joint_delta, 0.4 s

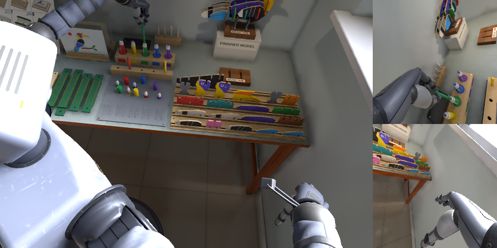R joints 2 127 -26 123 87 -20 39, 436 -427 994, 0 0 -100, 100 0 0, 96, tips 15 -12 123, 21 106 124, 4 106 125, -13 107 122, -28 104 102. L joints 66 54 -46 69 65 -68 6, 671 455 991, 2 -2 -100, -100 1 -2, 0, tips 15 -36 124, 16 -56 126, 7 -44 69, -10 -41 61, -22 -41 55. Torso joints 673. Base. Camera 79 -320 1649, 44 34 -83, 69 -72 6

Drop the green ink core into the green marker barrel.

R500500500500500500500500 L430494500491492574497500t501495499i501505499m500500500r500500500l500500500 B500500500
